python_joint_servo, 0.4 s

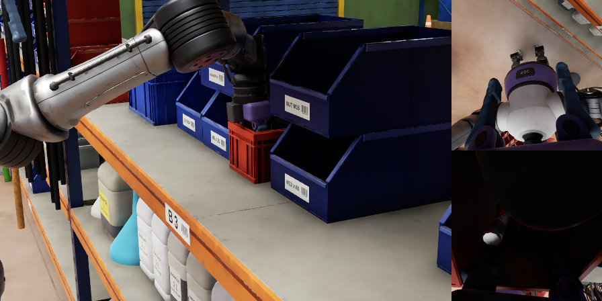R joints -26 120 15 93 -67 75 58, 456 -519 30, 1 -7 -100, -72 -69 4, 32. L joints 143 4 -91 83 -38 98 -97, 305 -48 280, 0 0 -100, 0 -100 0, 100. Torso joints 254. Camera -739 -949 405, 89 37 -27, 38 -93 -2
right.servo_j([-0.459, 2.100, 0.258, 1.622, -1.172, 1.315, 1.004])
right.gripper.move(0.032)
left.servo_j([2.488, 0.069, -1.588, 1.448, -0.662, 1.711, -1.701])
left.gripper.move(0.100)
torso.move(0.254)

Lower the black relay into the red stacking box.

right.servo_j([-0.421, 2.110, 0.261, 1.606, -1.151, 1.360, 0.988])
